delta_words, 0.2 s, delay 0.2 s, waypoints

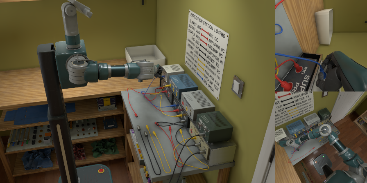R 163 902 1725, 71 68 20, -23 -5 97, 0, tips 17 35 105, 19 57 108, 7 44 70, -10 40 63, -21 39 56. Base. Camera 1031, -1 51 86, 100 1 0

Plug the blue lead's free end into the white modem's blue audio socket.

R right 13 up 3 ccw 2 close 1t502515492i502484490m500500495r500500496l500501497 B500500501
